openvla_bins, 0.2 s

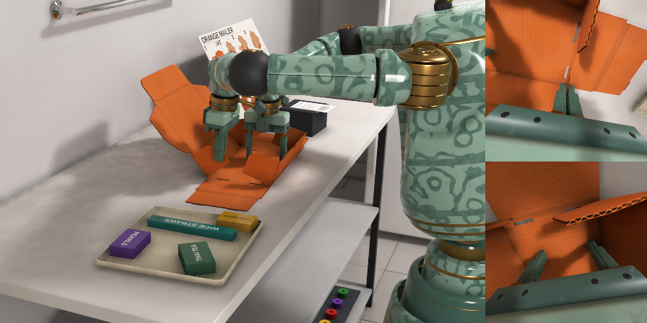R 60 -14 1849, -2 94 33, 95 12 -30, 79. L -56 -14 1700, -9 93 36, -33 32 -89, 3. Base. Camera 632, 1 -94 -34

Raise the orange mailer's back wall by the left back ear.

128 128 128 128 128 128 185 135 134 127 139 118 158 0 128 128 128
